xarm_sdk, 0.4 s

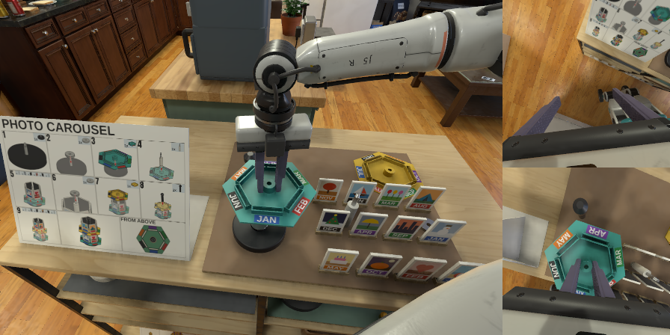R 454 -231 946, 1 -1 -100, -38 -92 1, 27. L 403 362 1176, 0 0 -100, 0 -100 0, 128. Base. Head -26 44. Camera 144 -36 1350, 65 -32 -69, -44 -90 0
right.set_servo_cartesian([453.6, -230.9, 946.1, 179.5, -0.6, -22.3])
right.set_gripper_position(180)
left.set_servo_cartesian([402.8, 362.2, 1175.7, -179.9, 0.0, 0.0])
left.set_gripper_position(850)
base.move(0.0, 0.0, 0.0)
head.move(-26.0, 44.0)

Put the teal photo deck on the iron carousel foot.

right.set_servo_cartesian([441.7, -203.5, 905.9, 179.7, 0.1, -22.8])
right.set_gripper_position(0)
left.set_servo_cartesian([402.6, 362.4, 1175.4, -180.0, 0.0, 0.0])
base.move(-0.2, 0.0, 0.0)
